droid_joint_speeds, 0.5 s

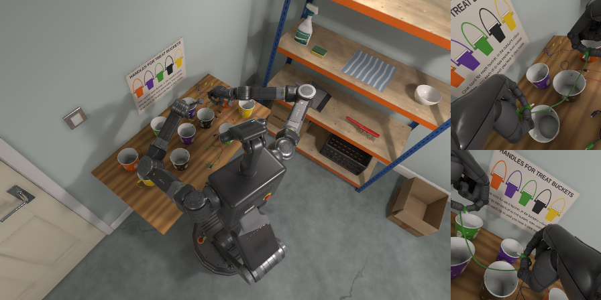R joints 113 66 -115 116 54 -30 60, 527 -211 1045, 30 28 -91, 89 26 37, 0, tips 18 36 107, 19 54 108, 7 45 63, -10 42 56, -22 42 51. L joints 72 12 -53 94 46 -90 50, 524 -41 1043, -5 -18 -98, -96 28 0, 0, tips 18 -35 106, 19 -54 108, 7 -45 62, -10 -43 56, -22 -42 51. Torso joints 300. Base. Camera -264 384 2143, 38 -36 -85, -60 -80 7

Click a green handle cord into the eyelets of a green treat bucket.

[0.00, 0.00, 0.00, 0.00, 0.00, 0.00, 0.00, 1.00, 0.000, 0.000, 0.000, 0.000, 0.000, 0.000, 0.000, 0.000, 0.000, 0.000, 0.000, 0.000, 0.000, 0.000, 0.000, 0.00, 0.00, 0.00, 0.00, 0.00, 0.00, 0.00, 1.00, 0.000, 0.000, 0.000, 0.000, 0.000, 0.000, 0.000, 0.000, 0.000, 0.000, 0.000, 0.000, 0.000, 0.000, 0.000, 0.000, 0.000, 0.000, 0.000]
